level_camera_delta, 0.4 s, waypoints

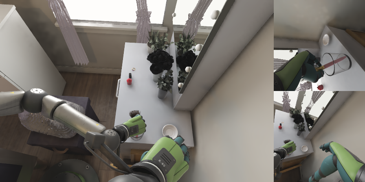R 57 428 51, 0 100 0, 74 0 67, 96, tips 15 -12 123, 21 106 124, 4 106 125, -13 107 122, -28 104 102. L 5 711 233, -8 79 60, -99 -1 -11, 4, tips 16 -34 124, 16 -62 125, 6 -45 62, -10 -43 56, -22 -42 51. Camera 824, 1 87 49, 100 -2 0

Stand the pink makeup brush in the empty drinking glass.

R500500500 L500499500500500500505t500504500i500497500m500501501r500500500l500500500
